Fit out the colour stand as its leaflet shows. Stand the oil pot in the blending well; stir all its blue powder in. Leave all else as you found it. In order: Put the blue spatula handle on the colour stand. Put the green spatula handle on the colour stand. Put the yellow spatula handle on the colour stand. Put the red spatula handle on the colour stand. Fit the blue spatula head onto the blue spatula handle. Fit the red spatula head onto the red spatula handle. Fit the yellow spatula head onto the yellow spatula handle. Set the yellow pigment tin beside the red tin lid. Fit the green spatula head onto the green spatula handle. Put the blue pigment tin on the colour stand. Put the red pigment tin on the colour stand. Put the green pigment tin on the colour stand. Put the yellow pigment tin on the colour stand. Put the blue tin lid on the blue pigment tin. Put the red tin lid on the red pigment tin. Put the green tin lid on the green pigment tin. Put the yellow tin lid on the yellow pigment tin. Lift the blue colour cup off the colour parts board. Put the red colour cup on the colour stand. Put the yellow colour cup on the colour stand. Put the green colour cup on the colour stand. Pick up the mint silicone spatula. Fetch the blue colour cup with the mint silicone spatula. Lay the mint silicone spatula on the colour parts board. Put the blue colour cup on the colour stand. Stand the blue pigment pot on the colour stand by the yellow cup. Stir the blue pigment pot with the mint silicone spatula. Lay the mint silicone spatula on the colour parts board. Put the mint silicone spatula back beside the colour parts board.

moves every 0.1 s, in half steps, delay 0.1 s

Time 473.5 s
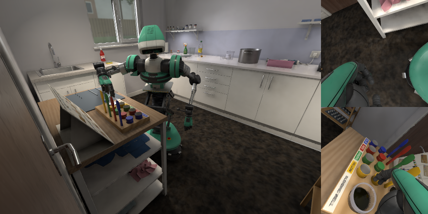C528 R404600495501600494557495418090t515494624i524599625m506599625r490540566l478539559e361589587 L555710537513590541527457586012t517472607i518433608m506457574r490460566l478461559e585612604

B494511447
B494513438
B493514430
B493515424
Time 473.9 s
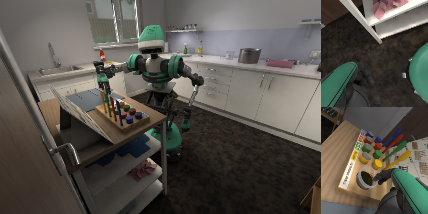C528 R393599511500600494543495410090t515494624i524599625m506599625r490540566l478539559e366589609 L549710528519590538541457580012t517472607i518433608m506457574r490460566l478461559e589612588

B492515419
B492516416
B491517414
B491517415
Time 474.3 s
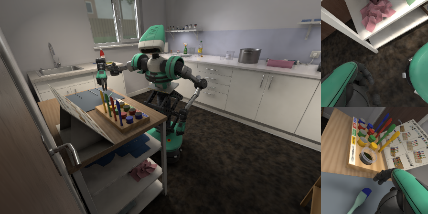C528 R382599537499600494521494402090t515494624i524599625m506599625r490540566l478539559e378589638 L537710517528590533559457568012t517472607i518433608m506457574r490460566l478461559e590612567

B492516417
B492516420
B493515425
B493513432
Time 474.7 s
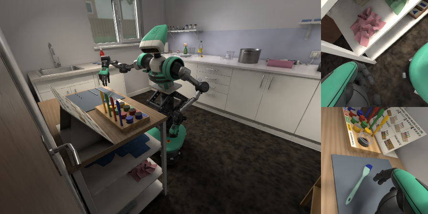C528 R377600560497600494501494400090t515494624i524599625m506599625r490540566l478539559e391589658 L526710510534590527571457555012t517472607i518433608m506457574r490460566l478461559e588612551

B494511440
B494510449
B496508459
B497506470
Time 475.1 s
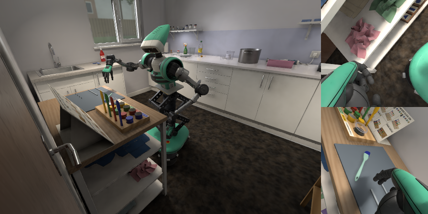C528 R377599581496600495484494402090t515494624i524599625m506599625r490540566l478539559e411589677 L515710506538590520580457542012t517472607i518433608m506457574r490460566l478461559e582612533

B498503482
hold
hold
hold
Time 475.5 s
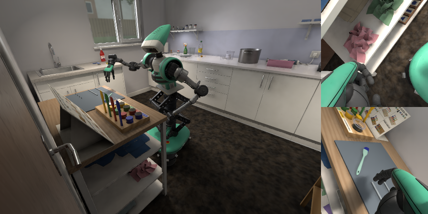C528 R378599585496600495480494402090t515494624i524599625m506599625r490540566l478539559e414589680 L512710505539590519581457540012t517472607i518433608m506457574r490460566l478461559e581612530

hold
hold
hold
hold
